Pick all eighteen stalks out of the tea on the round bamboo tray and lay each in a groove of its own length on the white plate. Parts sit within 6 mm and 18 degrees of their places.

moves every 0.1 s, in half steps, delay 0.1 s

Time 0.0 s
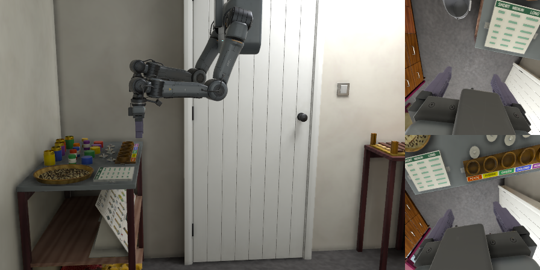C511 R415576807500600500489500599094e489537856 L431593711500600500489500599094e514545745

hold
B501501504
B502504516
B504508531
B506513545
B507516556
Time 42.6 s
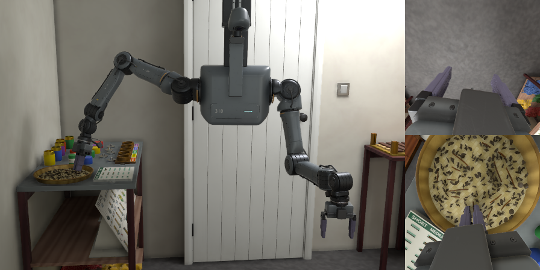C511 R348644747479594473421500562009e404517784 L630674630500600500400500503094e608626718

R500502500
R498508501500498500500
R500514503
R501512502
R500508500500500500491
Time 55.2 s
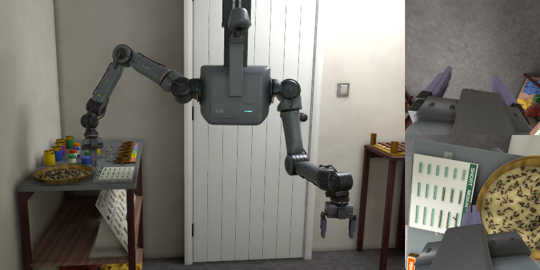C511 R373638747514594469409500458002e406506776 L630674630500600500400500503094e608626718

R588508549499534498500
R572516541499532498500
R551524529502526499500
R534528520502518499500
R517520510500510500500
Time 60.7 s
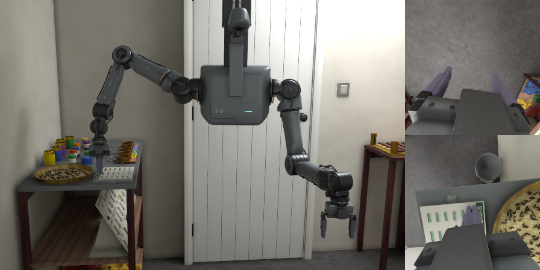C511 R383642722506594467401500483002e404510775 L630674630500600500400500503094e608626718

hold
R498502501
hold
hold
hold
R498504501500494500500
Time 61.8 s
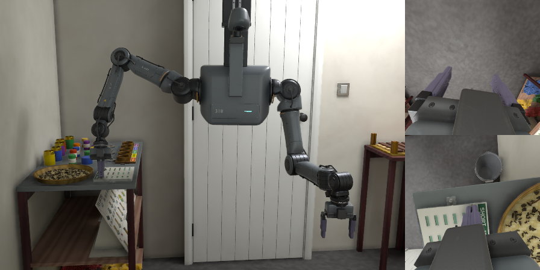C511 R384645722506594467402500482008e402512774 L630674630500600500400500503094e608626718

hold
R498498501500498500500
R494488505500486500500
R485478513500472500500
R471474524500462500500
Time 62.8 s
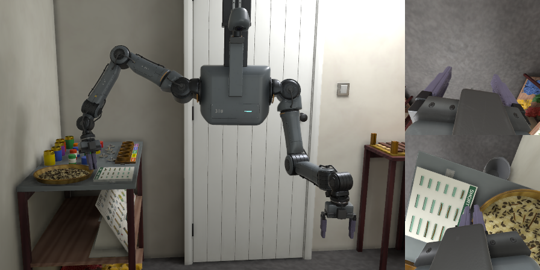C511 R370638733521594473422500438009e402510769 L630674630500600500400500503094e608626718

R433502557500446500500
R431502558500446500500
R431502558500446500500
R431504558500446500500
R439510552500446500500
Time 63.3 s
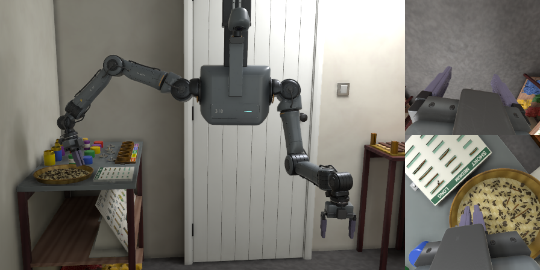C511 R351638749532594488463500407009e396521759 L630674630500600500400500503094e608626718

R449516542498448501500
R461524531500458503500
R474530522501470502500
R487522512501484502500
hold
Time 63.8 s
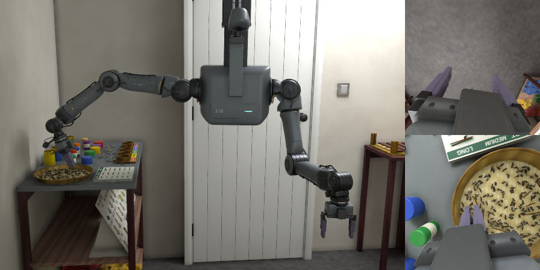C511 R338643759535594502505500400009e392537754 L630674630500600500400500503094e608626718

hold
hold
R500508497500510500500
R499514496500518500500
R499514498500512500500
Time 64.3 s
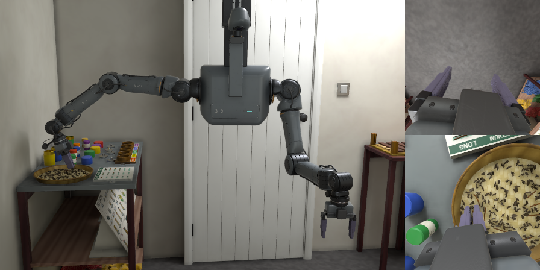C511 R338645760534594502505500400009e392539754 L630674630500600500400500503094e608626718

R498508501500504500491
hold
hold
hold
hold
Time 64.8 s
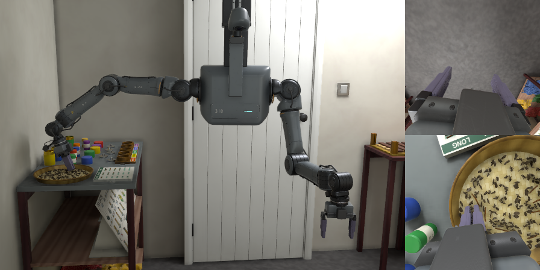C511 R338647760534594500499500400003e391541755 L630674630500600500400500503094e608626718

hold
R502498499500502500500
R504486499500506500500
R509472496500512500500
R526466488500526500500
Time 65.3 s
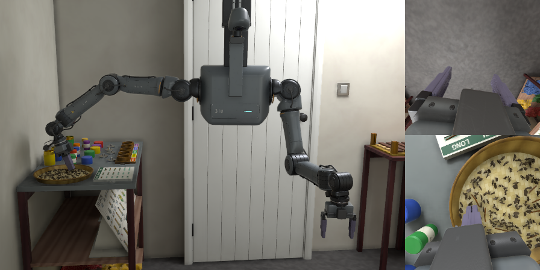C511 R338646759534594499497500400002e392539755 L630674630500600500400500503094e608626718

R550468481500542500500
R577476473500552500500
R594484466499556498500
R602492463499556498500e532426541
R603498464499554498500
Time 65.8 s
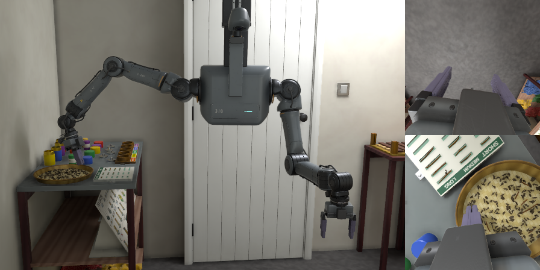C511 R354638753531594486458500409002e397518763 L630674630500600500400500503094e608626718

R603500464499554498500
R601500466500556497500
R600500467502556499500
R597504466500554500500
R588508471499554498500
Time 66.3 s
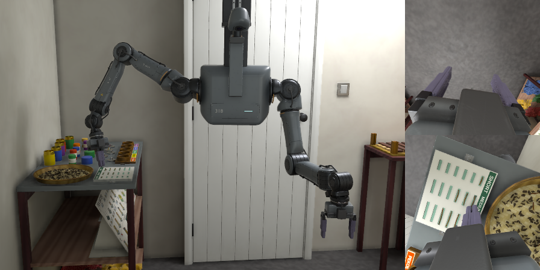C511 R382638744519594472418500443002e407504775 L630674631500600500400500503094e608626718

R571514475499554498500
R550524483500544500500
R532528489500530500500
R517518493500516500500
hold
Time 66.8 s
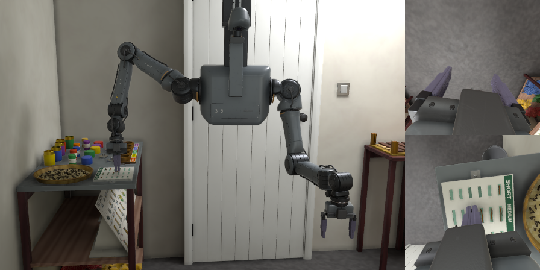C511 R400643738506594466401500484002e409505783 L630674630500600500400500503094e608626718

hold
hold
hold
R500506503500492500500
R498510504500486500510
R500506503500490500508
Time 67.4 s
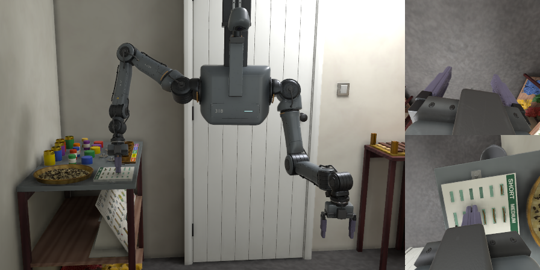C511 R400644738506594466401500483002e408506782 L630674630500600500400500503094e608626718

hold
R500502500
hold
hold
R497498500500498500500
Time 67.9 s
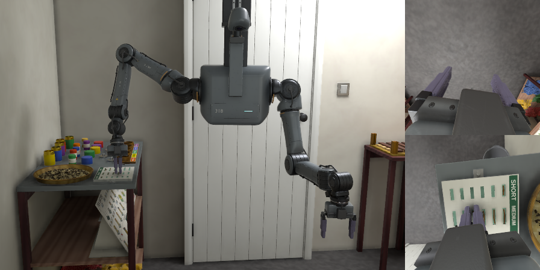C511 R400645739507594467402500479009e408507782 L630674630500600500400500503094e608626718

R487488502500486500500
R475478506500474500500
R451472511500464500500
R427474516500456500500
R405482520500450500500
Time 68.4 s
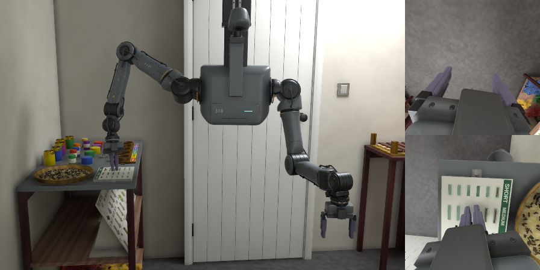C511 R394641740513594469408500462009e408504780 L630674630500600500400500503094e608626718

R392488522500448500500
R386494524500448500500
R385500525500448500500
R385502525500450500500
R387504526500450500500
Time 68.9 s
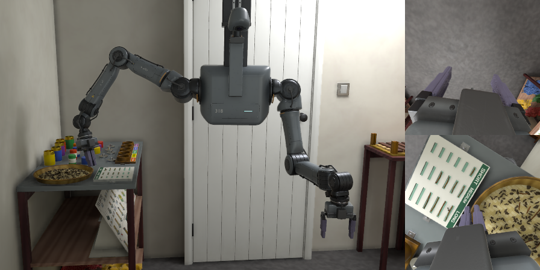C511 R365638746527594478437500423009e400512768 L630674630500600500400500503094e608626718

R398510523500448500500
R414516521501450502500
R437526516500460503500
R459530512500472503500
R480522507501486502500
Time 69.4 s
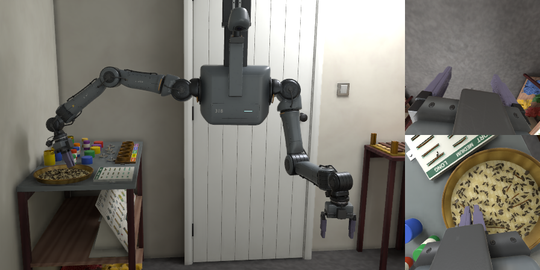C511 R339641752534594492478500402009e392534756 L630674630500600500400500503094e608626718

R492508503
hold
R499498498498500501500
R500500500
hold
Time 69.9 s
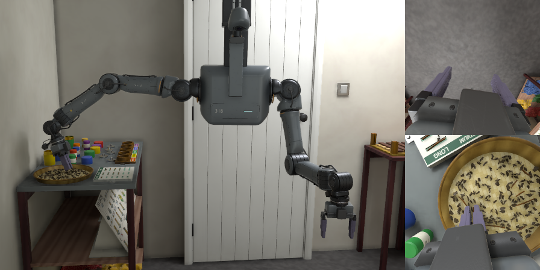C511 R337644752534594495484500401009e392539755 L630674630500600500400500503094e608626718

hold
R500498500500498500503
R500496500500498500503
R500496500500498500503
R501498502500498500503
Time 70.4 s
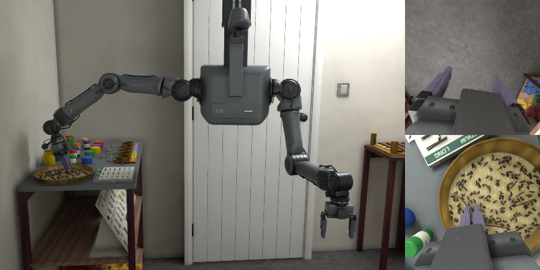C511 R337644753534594495485500401009e392539755 L630674630500600500400500503094e608626718

R501502502500498500496
R501504502
hold
hold
hold
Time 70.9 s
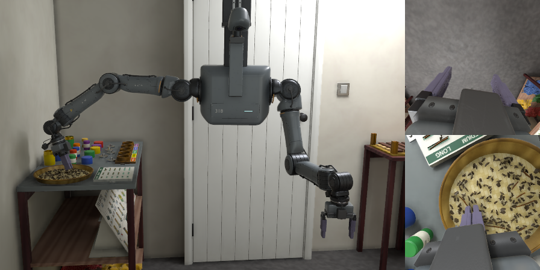C511 R337644753534594495487500401006e392539755 L630674630500600500400500503094e608626718

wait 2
R497508500500494500500
R497516500500490500500
R500514500500492500500
R500508500500496500494
R500504500
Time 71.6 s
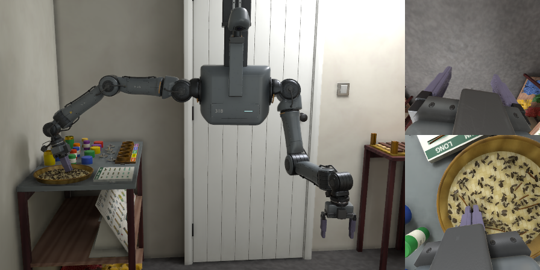C511 R337647753534594497492500400006e391542754 L630674630500600500400500503094e608626718

hold
hold
hold
R500502500
R500500500500502500500
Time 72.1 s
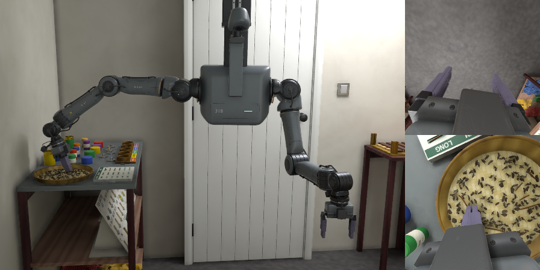C511 R337647753534594497492500400002e391542753 L630674630500600500400500503094e608626718

R504486499500506500500
R509472496500512500500
R523464483500526500500
R542468472502542499500
R564476463502550499500
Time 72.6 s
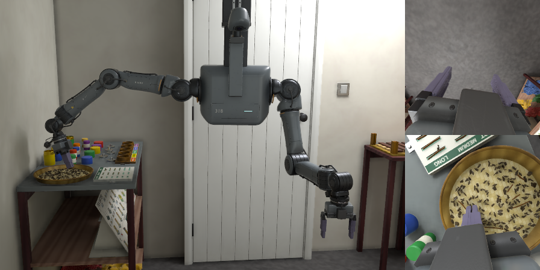C511 R341641750533594492477500403002e392534755 L630674630500600500400500503094e608626718

R581486455500552500500
R586492452500554500500
R586498452499554498500
R586500452499554498500e528456542
R586500452499554498500
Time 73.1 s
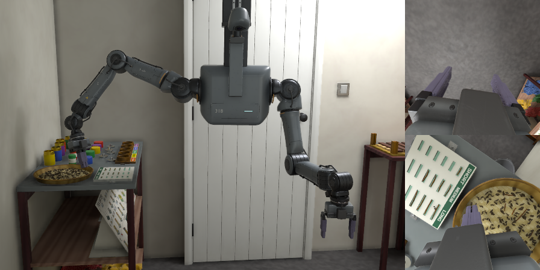C511 R363638738525594477432500427002e399514766 L630674630500600500400500503094e608626718

R586500452499552498500
R583502454500552500500
R572508460500554500500
R560514466499552498500
R544524475499542498500
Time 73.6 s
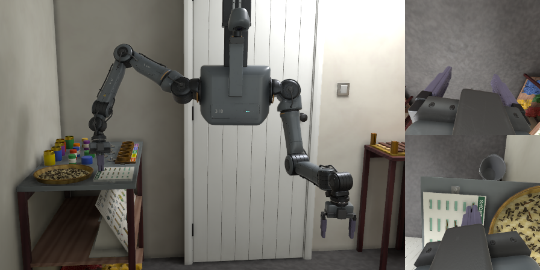C511 R384639726510594467405500470002e405508777 L630674630500600500400500503094e608626718

R528530484500530500500
R513520491500516500500
R503506498
hold
hold
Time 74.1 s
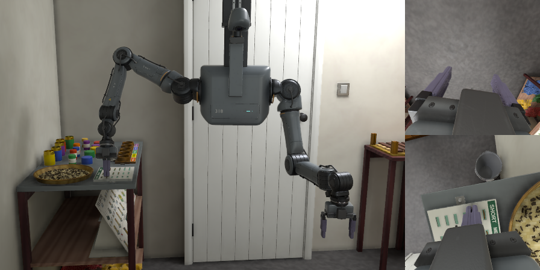C511 R390644723504594466401500489002e404511778 L630674630500600500400500503094e608626718

hold
hold
hold
hold
hold
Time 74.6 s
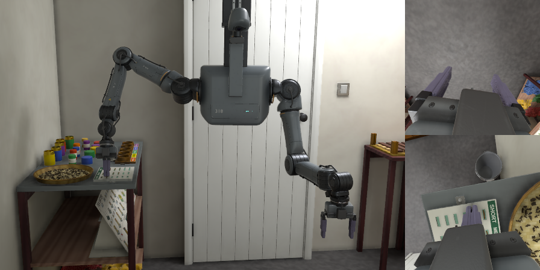C511 R390644723504594466401500489002e404511778 L630674630500600500400500503094e608626718

hold
hold
hold
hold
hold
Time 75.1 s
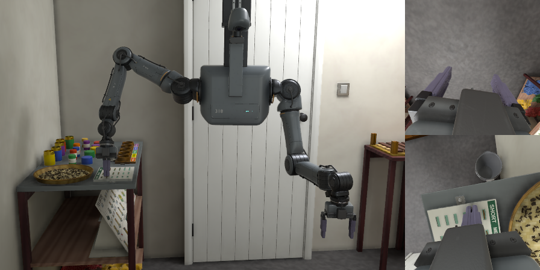C511 R390644723504594466401500489002e404511778 L630674630500600500400500503094e608626718

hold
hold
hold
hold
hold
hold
